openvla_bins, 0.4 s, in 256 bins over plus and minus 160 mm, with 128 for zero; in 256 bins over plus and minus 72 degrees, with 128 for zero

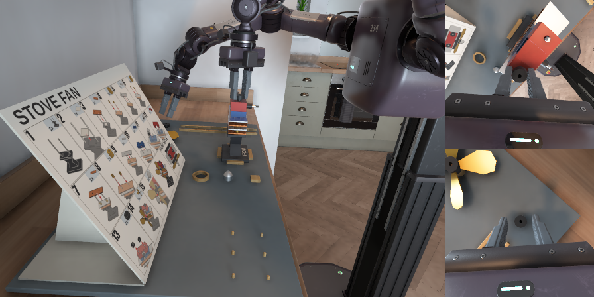R -207 -132 1042, -35 93 9, -69 -32 65, 40. L 44 -145 763, -5 91 41, 85 -17 49, 24. Base. Camera 381, 5 -91 -40

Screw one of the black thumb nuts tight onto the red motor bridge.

128 128 128 128 128 128 93 129 128 128 124 210 164 1 128 128 128
